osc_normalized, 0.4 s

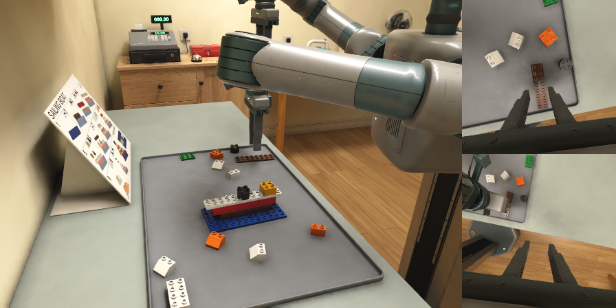R 421 -399 1092, 0 0 -100, 35 -94 0, 43. L 446 -203 862, -1 1 -100, 21 -98 -1, 43. Camera 487 804 1295, 3 -91 -42, -100 -4 0

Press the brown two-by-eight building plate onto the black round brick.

[0.000, 0.003, 0.001, 0.000, 0.000, 0.000, 0.33, 0.002, -0.003, -0.002, 0.000, -0.004, -0.009, 0.33]
